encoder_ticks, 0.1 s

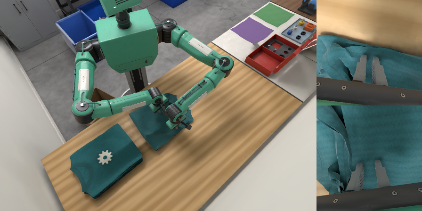R joints 90 12 -105 110 -92 68 75, 423 75 844, -6 14 -99, 38 -91 -15, 24. L joints 85 31 -97 99 84 -89 -90, 563 135 842, -5 14 -99, 36 -92 -15, 12. Torso joints 583. Base. Camera 1007 -54 1900, -51 10 -86, 30 95 -7
3076,2182,858,3296,997,2817,2903,24,3015,2402,942,3179,3003,1031,1028,12,583,0,0,2048

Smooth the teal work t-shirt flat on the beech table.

3071,2180,857,3293,994,2813,2903,27,3013,2405,937,3181,3001,1027,1027,24,582,0,0,2048
